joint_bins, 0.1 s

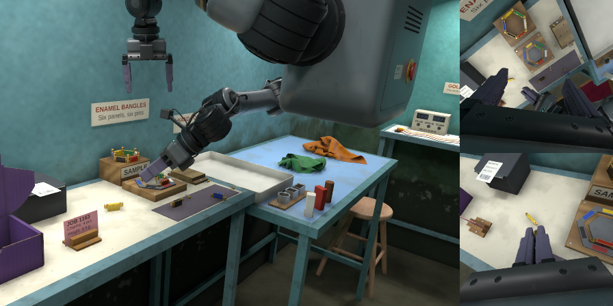R joints 54 17 -89 112 -33 -68 -76, 420 114 97, 61 39 -69, 52 -86 -2, 7. L joints 115 14 -108 88 -71 27 -60, 517 21 293, 0 -14 -99, -71 -70 10, 94. Torso joints 557. Base. Camera -237 770 436, 52 -81 -28, -82 -56 9

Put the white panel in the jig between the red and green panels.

115 125 142 126 122 104 134 0 128 128 128 128 128 128 128 255 128 128 128 128
